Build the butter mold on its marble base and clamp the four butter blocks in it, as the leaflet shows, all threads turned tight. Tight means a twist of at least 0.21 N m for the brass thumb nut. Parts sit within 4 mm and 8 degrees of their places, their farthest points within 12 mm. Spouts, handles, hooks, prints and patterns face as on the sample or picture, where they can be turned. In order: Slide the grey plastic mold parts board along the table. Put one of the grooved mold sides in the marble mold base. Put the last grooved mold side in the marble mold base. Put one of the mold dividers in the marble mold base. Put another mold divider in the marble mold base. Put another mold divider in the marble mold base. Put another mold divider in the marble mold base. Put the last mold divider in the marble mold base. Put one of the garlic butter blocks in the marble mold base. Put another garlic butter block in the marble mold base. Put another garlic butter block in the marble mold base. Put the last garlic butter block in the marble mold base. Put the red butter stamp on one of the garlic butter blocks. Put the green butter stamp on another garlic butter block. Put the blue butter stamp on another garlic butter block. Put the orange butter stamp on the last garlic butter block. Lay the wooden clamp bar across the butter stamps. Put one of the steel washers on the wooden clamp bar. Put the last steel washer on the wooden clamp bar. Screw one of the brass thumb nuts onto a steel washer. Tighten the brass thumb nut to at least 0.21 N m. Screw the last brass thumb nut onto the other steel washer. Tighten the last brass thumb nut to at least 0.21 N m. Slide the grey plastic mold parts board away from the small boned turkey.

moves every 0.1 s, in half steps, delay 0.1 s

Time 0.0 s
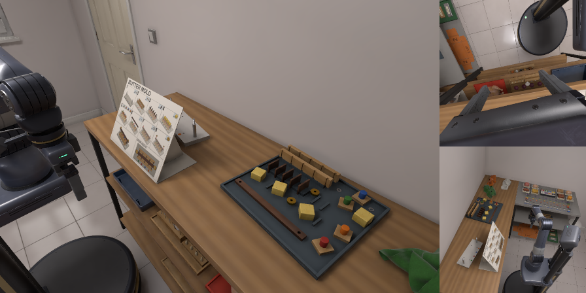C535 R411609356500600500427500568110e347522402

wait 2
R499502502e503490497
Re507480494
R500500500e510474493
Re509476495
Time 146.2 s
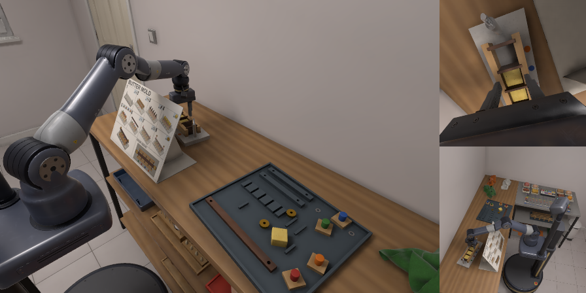C535 R458645513501600500414501449051e421560442

R536408430500510500500
R545422410500512500500
R554442398500514500500
R556462390499516502500
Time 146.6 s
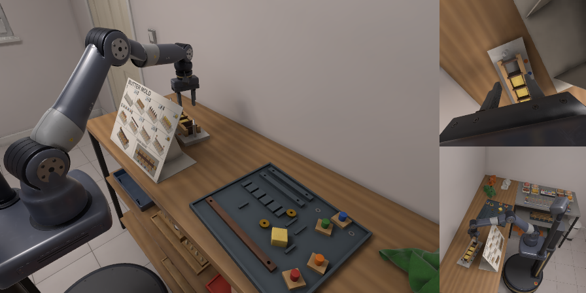C535 R465626499501600500411501455051e421545430

R560476385499516502500
R561486381500516500500
R560496385500516500500
R561502383500516500500
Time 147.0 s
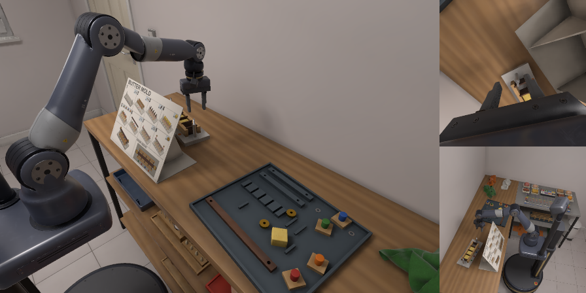C535 R478620475500600500406500466051e424535415

R561508383498516499500
R560512385498516499500
R561516383500516500500
R559518387500514500500
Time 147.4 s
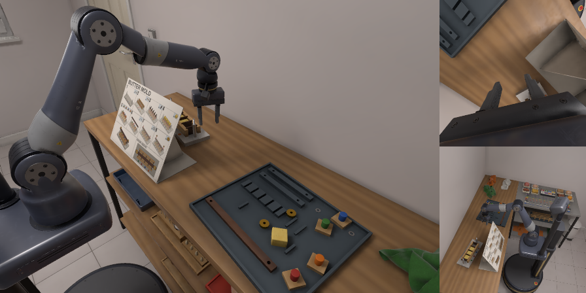C535 R493622447500600500402500480051e430531401

R561520383498516499500
R560520385498516499500
R559520387500516500500
R560520385500516500500
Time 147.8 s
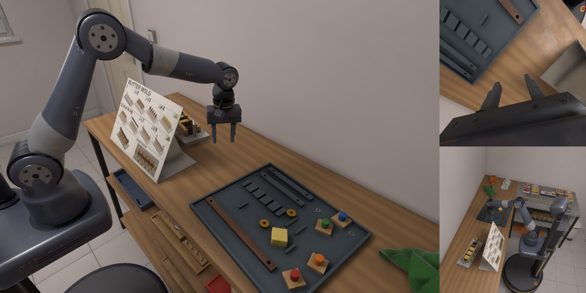C535 R507627422500600500400500491051e438533391

R559520387499516497500
R557522388499516497500
R557524386500516500500
R559526389500516500500
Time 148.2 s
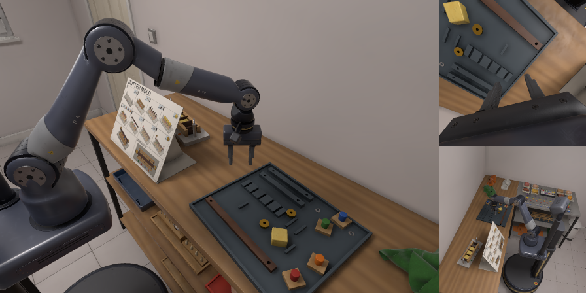C535 R519631400500600500400500502051e444537384

R559530389498516499500
R556532390498514499500
R557536388498512499500
R554542398501510498500
